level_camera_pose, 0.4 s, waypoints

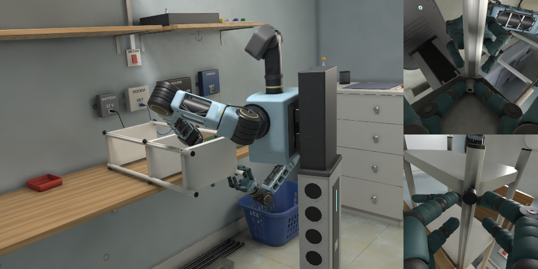R 99 544 1529, -57 -71 -42, 59 -70 39, 28, tips 18 -23 131, 19 22 131, -19 22 131, -19 -23 131. L 69 510 1507, 69 72 13, 56 -63 54, 112, tips 19 92 115, 19 -92 115, -19 -13 132, -19 12 131. Base. Camera 1346, -2 23 97, 100 8 0
R525636632443429458559430539028t500500500i500500500m500500500r500500500 L517628627569572513556437554112t500500500i500500500m500500500r500500500 B500500500

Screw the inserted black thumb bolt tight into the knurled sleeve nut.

R526635633446427459574435517019t500502500i500499500m500498500r500502500 L517628627569571513556436553112i500501501m500508497r500493497
